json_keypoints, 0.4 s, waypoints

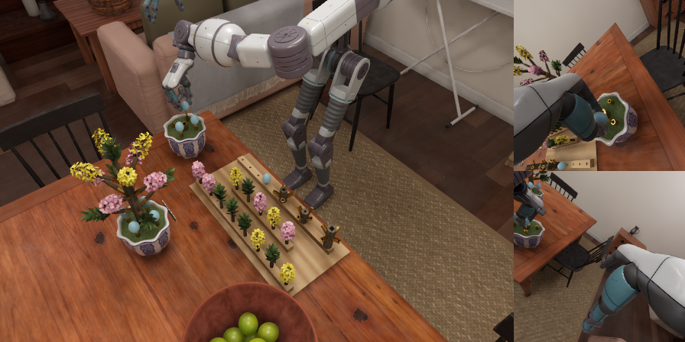R 469 -504 1114, 0 0 -100, 100 0 0, 119, tips 21 -14 152, 30 130 154, 6 130 155. L 666 -129 962, -6 25 -97, -98 -18 1, 13, tips 21 -33 153, 23 -78 155, 9 -55 83. Base. Camera 1184 900 1866, -42 -50 -76, -75 66 -1
{"right": {"points": [468.9, -504.0, 1233.9, 399.1, -504.1, 1114.1, 538.1, -504.0, 1113.7], "thumb": [21.3, -13.6, 151.9], "index": [30.0, 129.6, 153.6], "middle": [5.7, 130.3, 154.5]}, "left": {"points": [672.6, -158.7, 1077.9, 649.3, -131.8, 962.1, 682.1, -125.7, 961.7], "thumb": [21.5, -32.6, 153.0], "index": [23.2, -78.3, 155.3], "middle": [9.1, -54.7, 82.9]}, "base": [0.0, 0.0, 0.000]}

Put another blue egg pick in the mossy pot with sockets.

{"right": {"points": [468.7, -503.9, 1234.3, 398.9, -504.0, 1114.5, 537.9, -503.9, 1114.2]}, "left": {"points": [672.4, -158.2, 1067.2, 656.2, -130.4, 951.1, 675.9, -126.8, 951.0], "thumb": [21.7, -36.8, 152.2], "index": [23.6, -72.8, 154.1], "middle": [9.0, -54.7, 82.8]}, "base": [0.0, 0.2, 0.000]}
